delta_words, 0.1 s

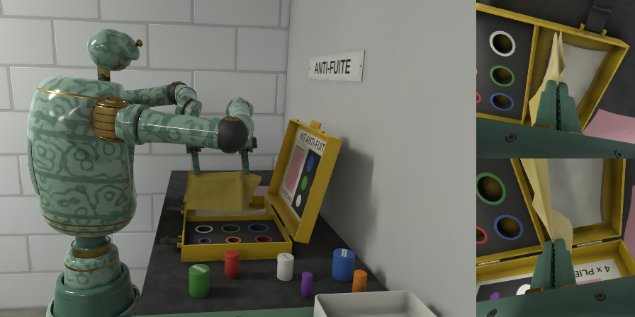R 35 318 1208, 13 99 0, -12 1 99, 2. L -132 317 1191, 13 99 1, -12 1 99, 2. Base. Camera 1328, 1 22 97, 100 -2 0

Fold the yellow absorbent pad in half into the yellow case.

R right 4 away 4 tipright 5 close 1 L right 4 away 3 tipaway 1 tipright 5 close 2 B500500500
